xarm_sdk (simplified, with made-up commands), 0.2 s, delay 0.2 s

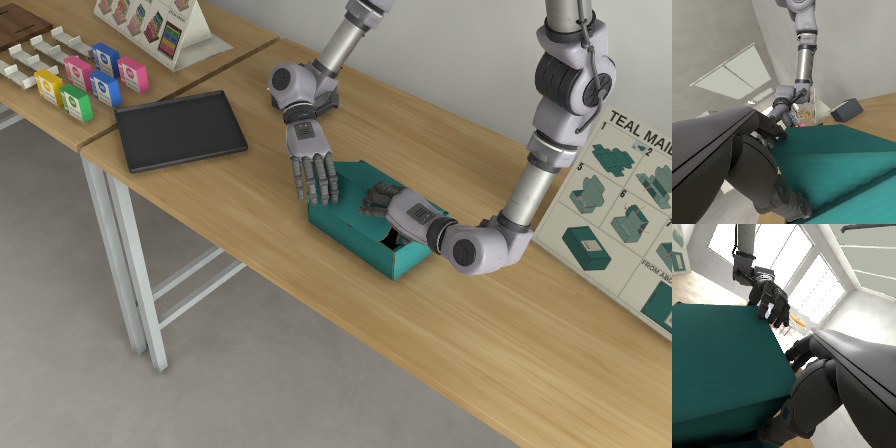R 165 -94 929, 7 37 -93, 26 89 37, 77, tips 15 1 125, 25 93 125, 5 93 126, -15 93 122, -38 92 108. L 104 54 942, 8 -66 -75, -20 73 -66, 83, tips 17 -1 125, 25 -98 126, 5 -100 125, -15 -93 122, -38 -93 108. Base. Camera 757 937 1915, -38 -64 -67, -86 51 0
right.set_servo_cartesian([164.6, -93.7, 929.4, 158.2, -1.9, 164.4])
right.set_gripper_position(679)
right.move_thumb(15.2, 1.4, 125.0)
right.move_index(24.7, 93.1, 125.1)
right.move_middle(5.0, 93.1, 125.6)
right.move_ring(-15.0, 93.4, 121.5)
right.move_little(-37.6, 92.2, 107.9)
left.set_servo_cartesian([104.4, 53.8, 942.0, -138.8, -4.2, -168.3])
left.set_gripper_position(738)
left.move_thumb(16.9, -1.0, 125.2)
left.move_index(25.2, -98.4, 126.0)
left.move_middle(5.0, -100.4, 124.5)
left.move_ring(-14.9, -93.4, 121.7)
left.move_little(-37.7, -92.6, 107.8)
base.move(0.0, 0.0, 0.0)

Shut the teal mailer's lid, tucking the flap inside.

right.set_servo_cartesian([154.2, -90.2, 918.0, 165.5, -1.2, 176.8])
right.set_gripper_position(757)
right.move_thumb(13.4, -8.0, 122.6)
right.move_index(24.7, 93.1, 126.1)
right.move_ring(-14.5, 93.1, 121.4)
right.move_little(-37.6, 92.7, 107.5)
left.set_servo_cartesian([100.1, 49.7, 937.3, -141.1, -4.0, -171.2])
left.set_gripper_position(777)
left.move_thumb(14.6, 4.4, 124.3)
left.move_index(25.2, -98.5, 125.2)
left.move_middle(5.0, -98.5, 125.0)
left.move_ring(-15.1, -93.2, 121.7)
left.move_little(-38.1, -92.5, 108.0)
base.move(0.1, -0.1, 0.0)
